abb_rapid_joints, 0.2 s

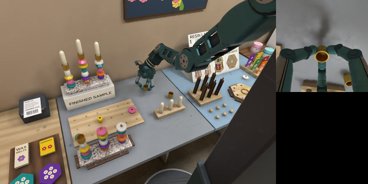R joints -17 29 46 41 -70 89, 495 194 45, 0 -1 -100, 7 -100 1, 25, tips 0 -21 152, 18 10 152, -18 10 152. Torso joints 827. Base. Camera -283 315 730, 73 -7 -68, -7 -100 3
MoveAbsJ [-16.6,28.5,46.4,41.3,-70.5,89.5], vmax, fine, tool0;
g_MoveTo 24.7;
Set_thumb [0.0,-20.8,151.6];
Set_index [17.6,10.2,151.6];
Set_middle [-18.0,10.4,151.7];
Set_torso [827.4];
Set_base [0.0,0.0,0.0];

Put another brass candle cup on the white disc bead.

MoveAbsJ [-19.1,22.0,63.5,39.6,-80.0,94.8], vmax, fine, tool0;
g_MoveTo 9.7;
Set_thumb [0.0,-11.3,147.1];
Set_index [5.7,3.2,145.6];
Set_middle [-5.6,3.4,145.7];
